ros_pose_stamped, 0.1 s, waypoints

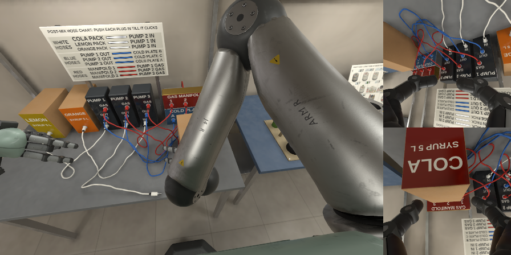R 461 -57 235, 77 0 -63, -1 100 -1, 74, tips 0 -47 145, 23 103 129, 0 45 147, -23 102 129. L 488 389 335, 55 -39 -74, 58 82 0, 25, tips 0 22 129, 23 -102 129, 0 -21 131, -23 -103 129. Base. Camera 127 -9 738, 66 -9 -74, -13 -99 0
right_pose: {position: {x: 0.4612, y: -0.0565, z: 0.2347}, orientation: {x: -0.005, y: 0.904, z: -0.003, w: 0.428}}
right_gripper: {position: 0.0740}
right_thumb: {thumb_x: 0.0000, thumb_y: -0.0467, thumb_z: 0.1448}
right_index: {index_x: 0.0230, index_y: 0.1025, index_z: 0.1291}
right_middle: {middle_x: 0.0000, middle_y: 0.0450, middle_z: 0.1466}
right_ring: {ring_x: -0.0230, ring_y: 0.1025, ring_z: 0.1292}
left_pose: {position: {x: 0.4877, y: 0.3893, z: 0.3353}, orientation: {x: 0.282, y: 0.890, z: -0.108, w: 0.341}}
left_gripper: {position: 0.0254}
left_thumb: {thumb_x: 0.0000, thumb_y: 0.0222, thumb_z: 0.1287}
left_index: {index_x: 0.0230, index_y: -0.1024, index_z: 0.1290}
left_middle: {middle_x: 0.0000, middle_y: -0.0209, middle_z: 0.1310}
left_ring: {ring_x: -0.0230, ring_y: -0.1028, ring_z: 0.1290}
base: {forward: 0.0000, left: 0.0000, turn_left: 0.000}

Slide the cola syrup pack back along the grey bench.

right_pose: {position: {x: 0.4630, y: -0.0560, z: 0.2339}, orientation: {x: -0.008, y: 0.905, z: -0.005, w: 0.425}}
right_gripper: {position: 0.0745}
right_thumb: {thumb_x: 0.0000, thumb_y: -0.0470, thumb_z: 0.1448}
right_index: {index_x: 0.0230, index_y: 0.1022, index_z: 0.1295}
right_middle: {middle_x: 0.0000, middle_y: 0.0452, middle_z: 0.1466}
right_ring: {ring_x: -0.0230, ring_y: 0.1023, ring_z: 0.1294}
left_pose: {position: {x: 0.4893, y: 0.3898, z: 0.3339}, orientation: {x: 0.283, y: 0.891, z: -0.107, w: 0.338}}
left_gripper: {position: 0.0250}
left_thumb: {thumb_x: 0.0000, thumb_y: 0.0229, thumb_z: 0.1289}
left_index: {index_x: 0.0230, index_y: -0.1023, index_z: 0.1291}
left_middle: {middle_x: 0.0000, middle_y: -0.0215, middle_z: 0.1308}
left_ring: {ring_x: -0.0230, ring_y: -0.1024, ring_z: 0.1294}
base: {forward: -0.0272, left: -0.0190, turn_left: 0.002}
